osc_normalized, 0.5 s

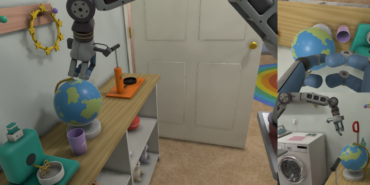R 986 141 302, 28 -20 -94, -8 97 -23, 0, tips 0 0 147, 18 11 108, -18 11 108, -18 -11 108. Camera 563 745 562, 32 -85 -43, -94 -32 -7

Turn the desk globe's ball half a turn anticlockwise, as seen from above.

[0.532, -0.142, -0.147, -0.079, -0.097, 0.028, 1.00, 0.000, 0.000, 0.000, 0.000, 0.000, 0.000, 0.000, 0.000, 0.000, 0.000, 0.000, 0.000]
